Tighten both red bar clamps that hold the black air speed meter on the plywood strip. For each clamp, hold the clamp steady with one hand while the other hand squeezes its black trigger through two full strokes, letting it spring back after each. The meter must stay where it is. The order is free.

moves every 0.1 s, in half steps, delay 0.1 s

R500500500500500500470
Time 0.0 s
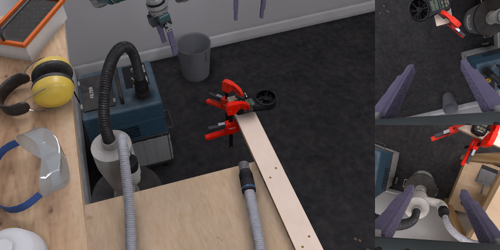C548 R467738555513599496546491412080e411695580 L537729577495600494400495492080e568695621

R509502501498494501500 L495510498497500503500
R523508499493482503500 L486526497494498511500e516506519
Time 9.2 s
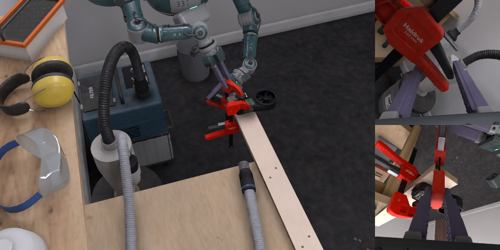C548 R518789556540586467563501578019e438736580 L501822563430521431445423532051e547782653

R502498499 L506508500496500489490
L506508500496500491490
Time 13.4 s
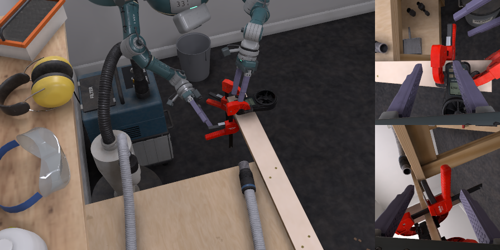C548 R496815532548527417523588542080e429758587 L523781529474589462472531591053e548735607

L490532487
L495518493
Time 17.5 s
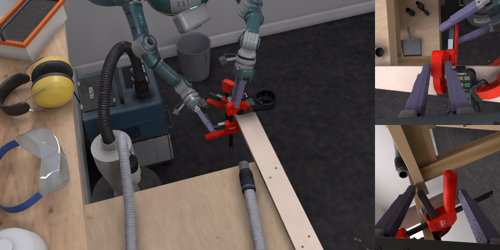C548 R502818521548528417523587543076e439761590 L520786527475589462473531591024e541736605

R501508502508498493500
R501512504511496489464
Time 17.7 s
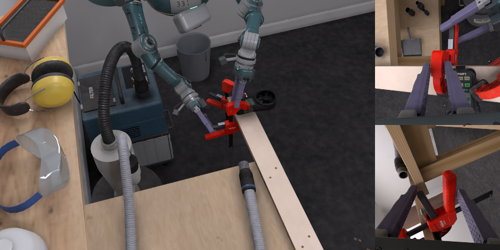C548 R502818521549528417524586544067e439762590 L520786527475589462473531591024e541736605

R502514506512496487500
R506516509514496486490
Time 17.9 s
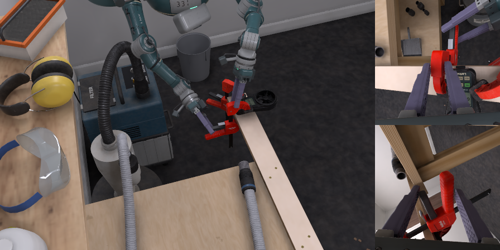C548 R502819521551530419526584548059e438762590 L520786527475589462473531591024e541736605

R507520512516496485490
R510522515515494483490
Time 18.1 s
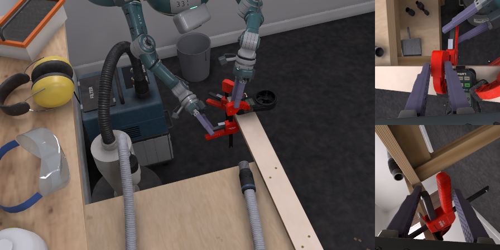C548 R502821521554532422529580552053e438762590 L520786527475589462473531591024e541736605

R512524519516494485490
R511526522516494487490
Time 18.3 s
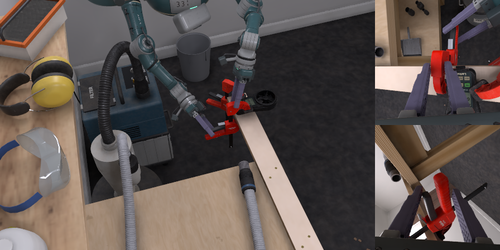C548 R503821521558532425531576556050e437762590 L520786527475589462473531591024e541736605

R511524522514496492490
R508522520509498496490
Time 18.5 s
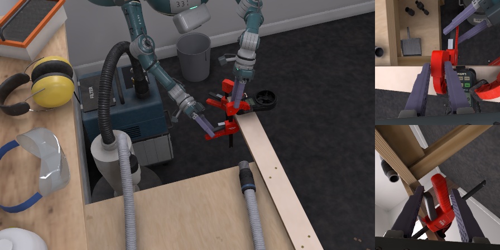C548 R503822522561532428532573560046e437763590 L520786527475589463473531591024e541736605

R508520520507500497490
R508518520506502498490
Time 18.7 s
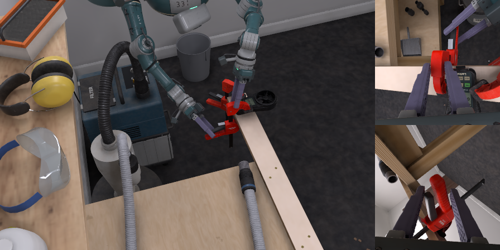C548 R503822522562533429533572561044e437763590 L520786527475589463473531591024e541736605

R508518520506502498490
hold
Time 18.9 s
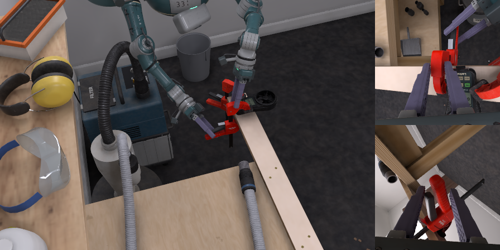C548 R503822522562533429533572562043e437763590 L520786527475589463474531591024e541736605

hold
R504506509502502499516
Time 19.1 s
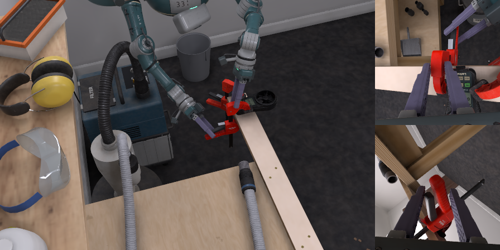C548 R503822522562533429533572562042e437763591 L520786527475589463474531591024e541736605

R499494503499504503526
R497486499488510509500
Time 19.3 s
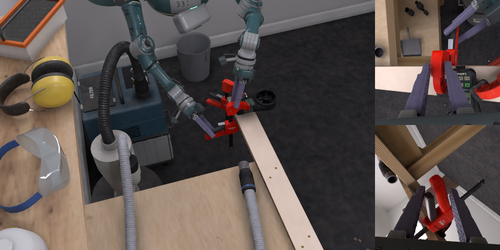C548 R503822522561533428532572561042e437763590 L520786527475589463474531591024e541736605

R497480497478514515529 L500500500498498501510
R498482501474514521500
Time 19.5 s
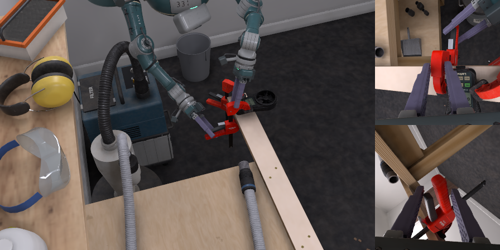C548 R502821521558533426531575558053e436762590 L520786527475589462473531591024e541736604

R499486503475510525518 L500500500498498501516
R499492503485504517500
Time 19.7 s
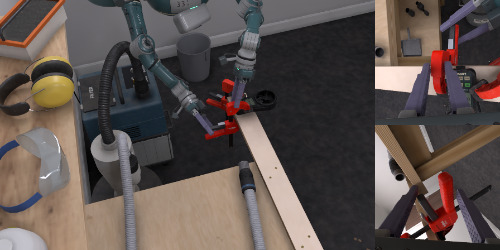C548 R502819521552530420529582549071e437762590 L520786527475589462473531591026e541736605

R500494500492502507500
hold
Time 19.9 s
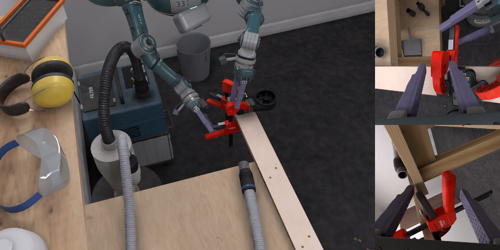C548 R502818521549529417523587544080e438762590 L520786527475589462473532591040e542736605

R501500502 L503500501500500500540
R495498510 L504492505
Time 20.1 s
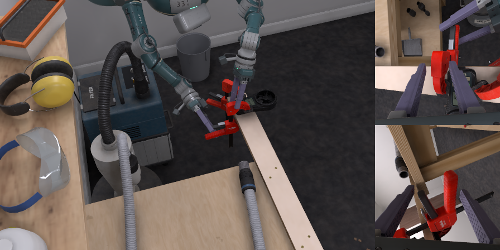C548 R502818521548528417523588543080e439762590 L520786527475589461473532591040e542736605

R487494520e478486487 L506480509
R479488534e465480482 L508466514
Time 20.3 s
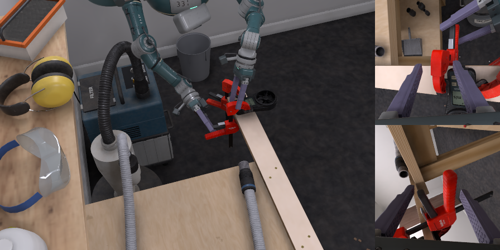C548 R502818522548528417523588542080e438762590 L521785527475589461473532591058e543736605

R473486545 L512458519
R469482553 L516450524
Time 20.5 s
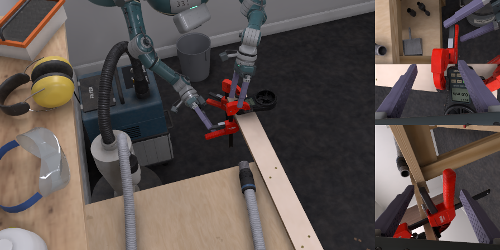C548 R500817525548528417523588542080e434760588 L522782528475589461473532591076e545736606

R468480556 L516446524
R472482548 L514452520
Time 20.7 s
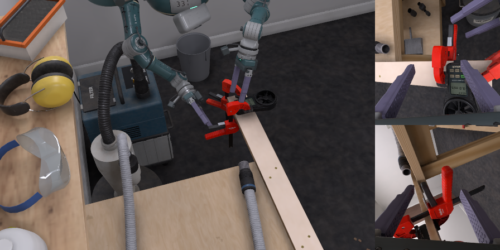C548 R497815531548528417523587543080e429758587 L523777531475589461473532591080e549734607

R480488536 L508468516
R488494520 L504482509
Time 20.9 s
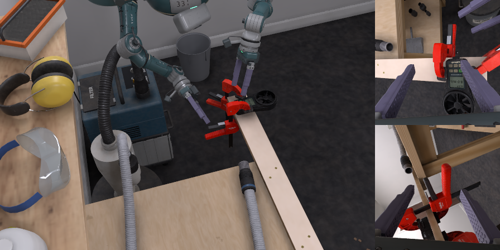C548 R493813536548528417523587543080e425757586 L525772533475589461473532591080e552732609

hold
R500500500 L500500500
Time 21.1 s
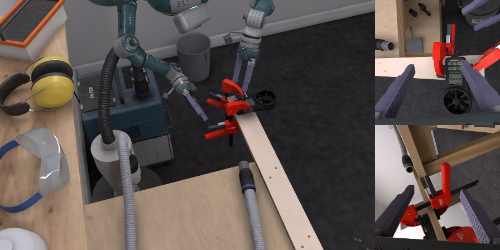C548 R492812539548528417523588543080e423757586 L525769534475589461473532591080e553732609

hold
hold
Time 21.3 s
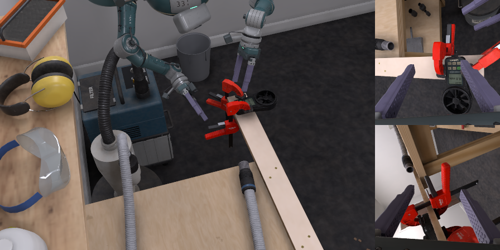C548 R492812539548528417523588542080e423757586 L525769534475589461473532591080e553731609

hold
hold
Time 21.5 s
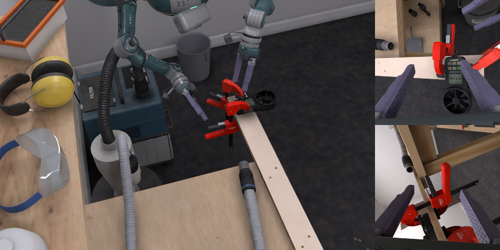C548 R492812539548528417523588542080e423757586 L525769534475589461473532591080e553731609

hold
hold
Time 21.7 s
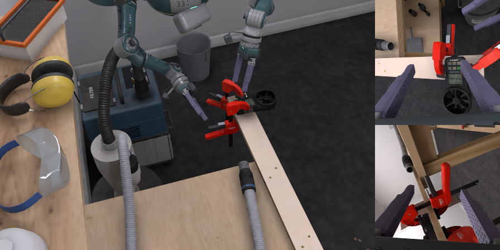C548 R492812539548528417523588542080e423757586 L525769534475589461473532591080e553731609

hold
hold
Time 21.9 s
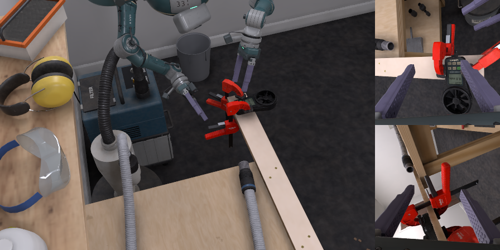C548 R492812539548528417523588542080e423757586 L525769534475589461473532591080e553731609

done
